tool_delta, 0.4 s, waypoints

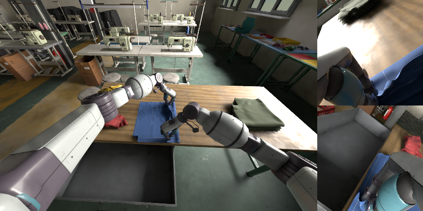R 64 637 348, 1 100 -1, -100 1 -6, 0, tips 20 50 153, 31 62 155, 8 61 154. L 90 636 665, 0 100 0, -100 0 3, 0, tips 22 -46 154, 30 -62 155, 11 -61 155. Base. Head 0 45. Camera 1470, 0 71 71, 100 0 0

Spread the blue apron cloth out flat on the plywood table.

R500502502500500500500t506536483i497474487m499487493 L499501502500500500500t504460481i498526488m496513493 B500500500
